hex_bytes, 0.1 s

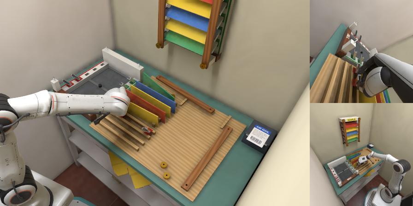R -162 955 867, 22 94 26, -49 -13 86, 9, tips 21 53 175, 34 87 178, 8 79 176, -14 57 87, -30 57 78. Base. Camera 1034, 1 72 70, 100 -2 0

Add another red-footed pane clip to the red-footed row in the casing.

800800800800800800FFF8008008008008008008008008007F48007ED8008047EF800800800
